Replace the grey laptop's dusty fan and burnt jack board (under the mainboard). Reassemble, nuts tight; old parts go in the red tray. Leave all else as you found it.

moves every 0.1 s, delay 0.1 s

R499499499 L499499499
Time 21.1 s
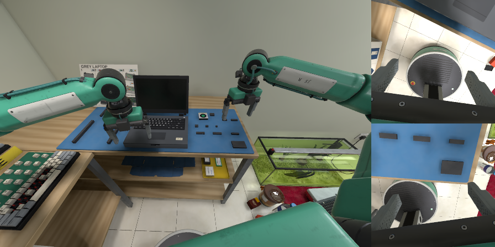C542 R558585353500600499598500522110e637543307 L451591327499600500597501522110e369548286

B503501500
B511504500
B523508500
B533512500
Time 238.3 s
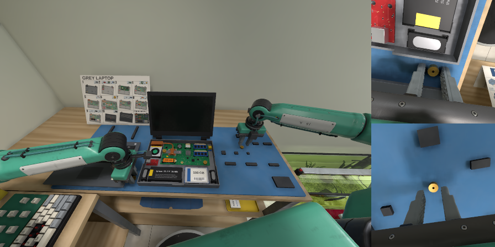C542 R577627349500600500600500496027e649557292 L445634309500600500496500400026e359570275

hold
hold
hold
L499498499
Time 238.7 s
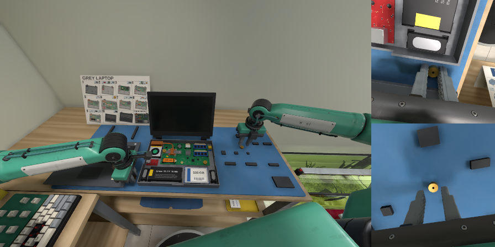C542 R577627349500600500600500496027e649557292 L445634309500600500496500400017e359570275

L499487499
L500474499
L502472499
L503478500500498500500
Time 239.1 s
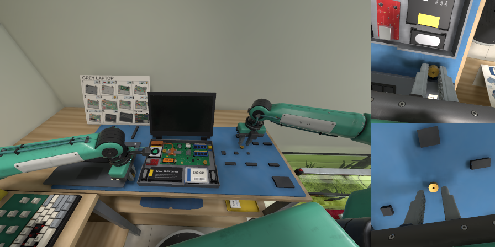C542 R577627349500600500600500496027e649557292 L445627309500600500496500400017e359568275

L505486502500491500500
L508493503500483500500
L512497504500476500500
L517498504500471500500e515500517
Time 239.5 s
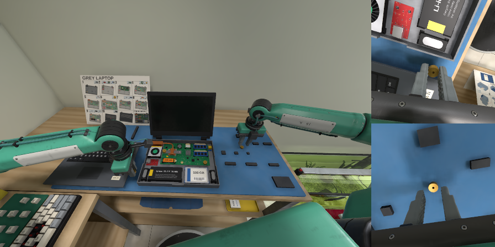C542 R577627349500600500600500496027e649557292 L448621310500600500515500401017e361565278

L523499506500463500500e520500522
L527500508500455500500e522502524
L529500509499451500500e526505525
L530498510499450500500e526504524
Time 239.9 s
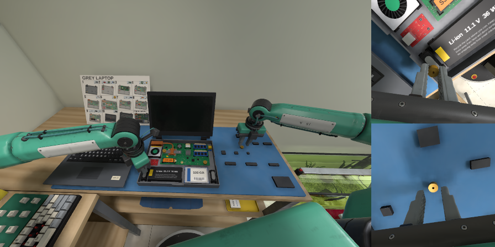C542 R577627349500600500600500496027e649557292 L459621314500600500568500427017e368565287

L530499509500450500500e528504523
L530500509500451500500e527504521
L530499509500451499500
R499498499 L530499509500450499500
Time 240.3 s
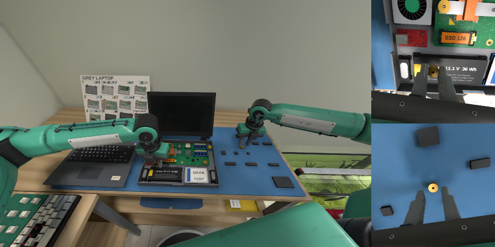C542 R576627349500600500600500496027e649557292 L472621318499600499600501493017e381567297

L529499509500450500500
L529500509500450500500
L529502509500451500500
L528505508500456500500
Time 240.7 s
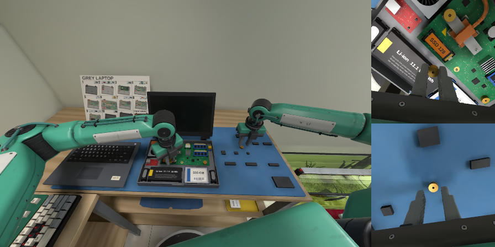C542 R576627348500600500600500496027e648557292 L486622323500600500577500564017e393569304

L524511507500473500500e525506510
L519515505
L511510502
hold
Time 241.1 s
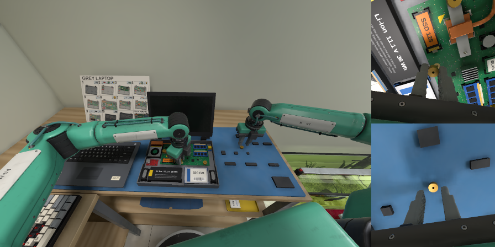C542 R576627348500600500600500496027e648557292 L495627326500600499552501585017e404573309

L499499499
hold
L499499499500499500500
hold
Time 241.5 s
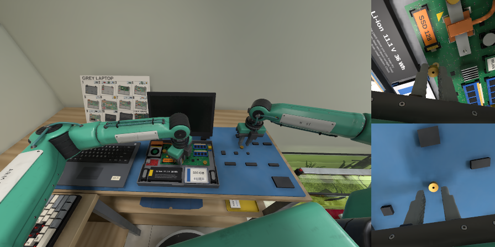C542 R576627348500600500600500496027e648557292 L496627326500600500552500585017e404573309

L500501500
L501505501501500500500
L501507501
L501507501
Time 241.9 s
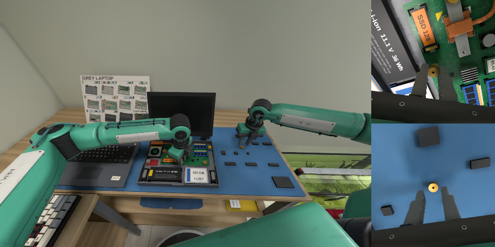C542 R576627348500600500600500496027e648557292 L496629327500600500552500586017e405574309

L500506500500514500500
L499502499501537500500
L500500499501553499500
L500500499501559499500e499491501
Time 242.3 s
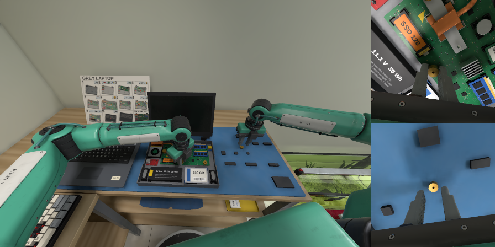C542 R576627349500600500600500496027e648557292 L496631327499600501579500561017e405574309

L499500499501559500500
L499500499501559500500
L500500499501559500500
L500500499501559500500e500493501
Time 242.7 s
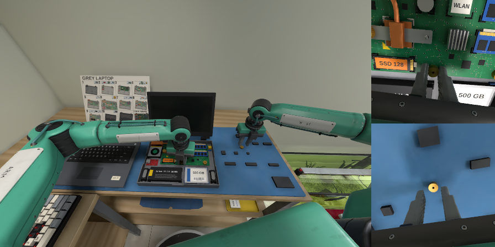C542 R576627349500600500600500496027e648557292 L496631327500600501597501477017e405571309

L500500499501559500500
L500500499501559500500
L500500499500559500500e501494501
L500500499501559500500
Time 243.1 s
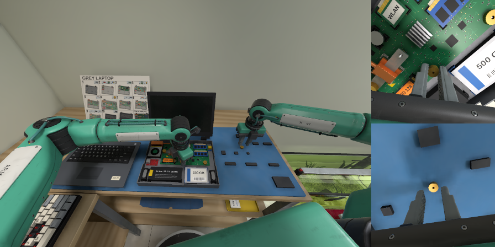C542 R576627348500600500600500496027e649557292 L496631327500600501543501409017e405568310

L500500499501559500500
L500500499501559500500
L500500499501559500500e502494501
L500500499500559500500
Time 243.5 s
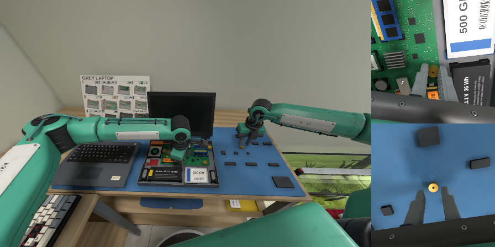C542 R576627348500600500600500496027e649557292 L496631327499600501456501410017e405566310

L500500499500559500500
L500500498501559499500e500497500
L500500498501559499500
L500500498501559500500
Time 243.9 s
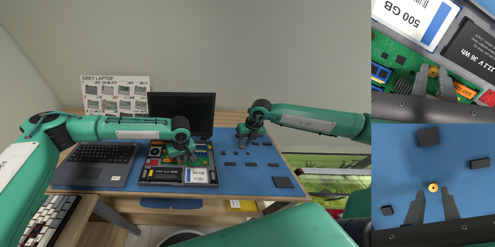C542 R576628348500600500600500496027e648557292 L496631327500600501402500478017e406564310

L500500498501559500500
L500500498500560500500e502495501
L500500498500546500500
L500500498500522500500
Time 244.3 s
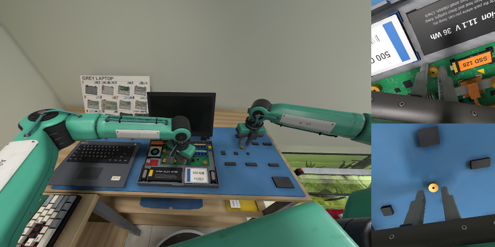C542 R576627348500600500600500496027e648557292 L496631327499600501421499561017e406562310

hold
hold
L500499498500475499510
L500499498500450499508
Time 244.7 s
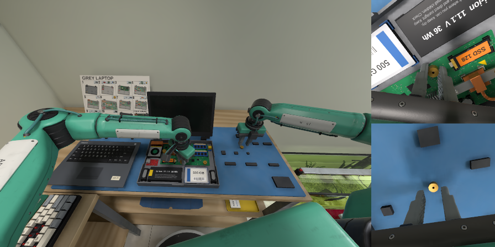C542 R576627348500600500600500496027e648557292 L496631327499600501425499566018e406561310

L499498499499441500500e500503500
L499498500499440500500
L499498499500441500500
L499498499500441500500
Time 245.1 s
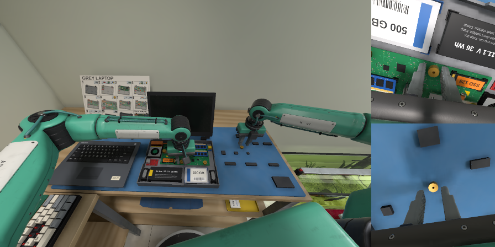C542 R576627348500600500600500496027e648557292 L496630327500600501401500483025e406563310

L499498499499441500500e501504500
L500499499499441500500
L500499499500441500500e500503500
L499499499500441500500
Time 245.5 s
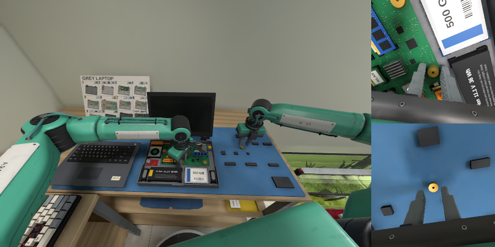C542 R576628348500600500600500496027e648557292 L496630327500600501451501413025e405565310

L499499499499441500500
L499500499499441500500e501505500
L499500499499441500500
L500499499499441500500
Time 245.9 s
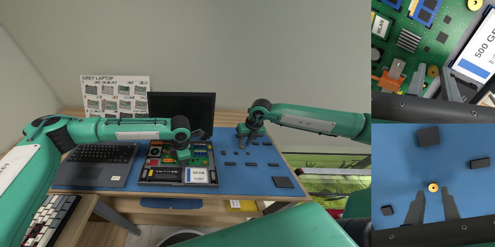C542 R576627348500600500600500496027e648557292 L496630327500600501538501407025e405567310

L500499499500441500500e501505500
L499499499500441500500
L499499499499441500500
L499499499499441500500e499507499
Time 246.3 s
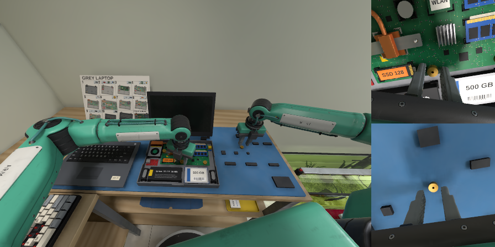C542 R576627348500600500600500496027e648557292 L496630327500600501596501472025e405569310

L499499499500441500500
L500499499500449500475
L500500499500491500500e499500500
L500500499501535499500
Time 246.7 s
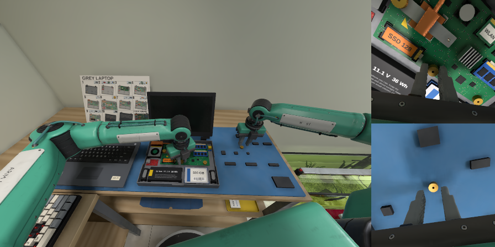C542 R576627348500600500600500496027e648557292 L496630327499600500589500545017e405572309

L500500499501555500500
L500500499501560500500e501494501
L500500499500560500500
L500500499500560500500
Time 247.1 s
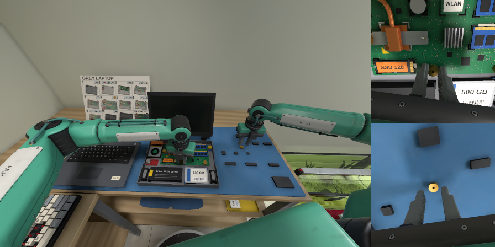C542 R576627349500600500600500496027e648557292 L496630327500600501594501466017e405570310

L500500499501560499500e502494501
L500500499501559499500
L500500499501559500500
L500500499501559500500e502495501
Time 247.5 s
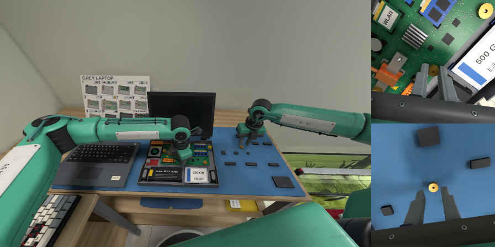C542 R576627349500600500600500496027e648557292 L496630327500600500532501405017e405567310

L500500499501559500500
L500500499501559500500
L500500499501559499500e500496500
L500500499501559499500
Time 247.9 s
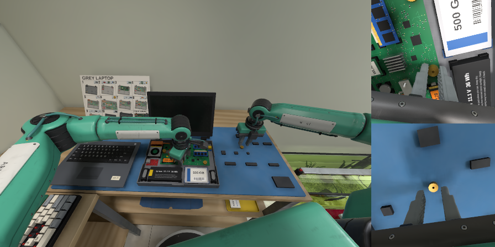C542 R576627348500600500600500496027e648557292 L496630327499600500446500416017e406565310

L500500499501559500500
L500499499501559500500
L500499499501559499500e500497500
L500499499501559499500
